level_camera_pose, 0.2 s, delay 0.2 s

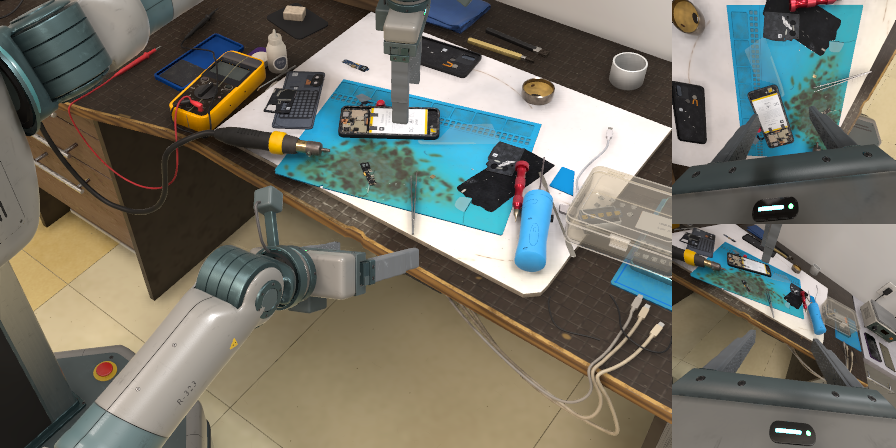R 7 802 713, 52 56 64, 85 -31 -41, 104. L 73 819 1061, 0 100 0, -23 0 -97, 92. Camera 921, -3 72 69, 100 4 0
R502700428552556564585469459104 L518705515500600500477500403092

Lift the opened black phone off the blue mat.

R507707446560530574578494438104 L518716524500600500489500401092
